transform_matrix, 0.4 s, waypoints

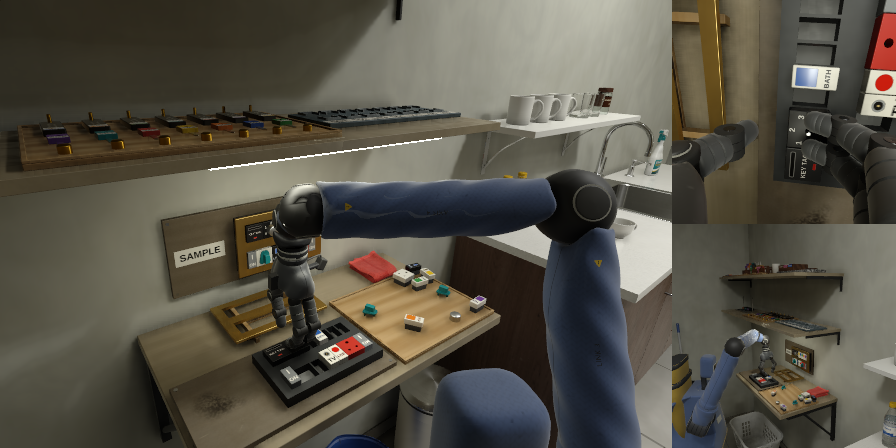R 506 196 69, 8 4 -100, -89 -45 -9, 44, tips 0 -38 177, 15 29 175, -15 29 175. Base. Camera -209 233 602, 91 -17 -38, -17 -98 2
matrix: 0.454 -0.888 0.076 0.506 -0.891 -0.452 0.041 0.196 -0.002 -0.086 -0.996 0.069; gripper: 0.044; thumb: 0.000 -0.038 0.177; index: 0.015 0.029 0.175; middle: -0.015 0.029 0.175
base: 0.000 0.000 0.000

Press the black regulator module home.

matrix: 0.455 -0.887 0.085 0.505 -0.891 -0.453 0.043 0.196 0.000 -0.096 -0.995 0.051; gripper: 0.059; thumb: 0.000 -0.037 0.177; index: 0.015 0.044 0.181; middle: -0.015 0.044 0.181
